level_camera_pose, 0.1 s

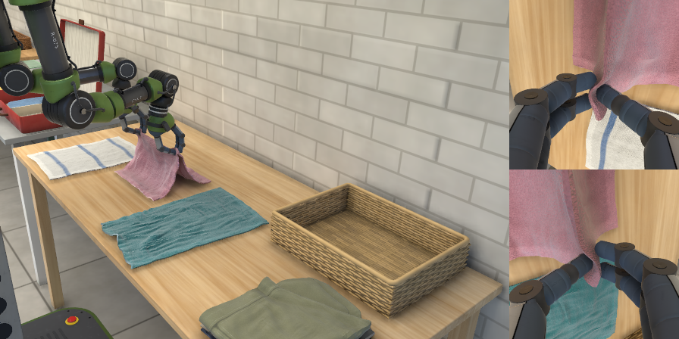R -253 624 1561, 33 90 30, 71 -44 55, 1, tips 0 -9 145, 12 9 147, -12 9 147. L -408 624 1746, 37 89 27, -69 46 -56, 0, tips 0 10 144, 12 -6 146, -12 -6 146. Base. Camera 777, 1 41 91, 100 -2 0
R437656640533590530571456555001t500500500i500500500m500500500 L398656687537589527431546444000t500500500i500500500m500500500 B500500500

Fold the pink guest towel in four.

R439648642539585534568448552000t500527484i500476488m500478488 L401648689543584532434554447000t500475486i500522488m500520490
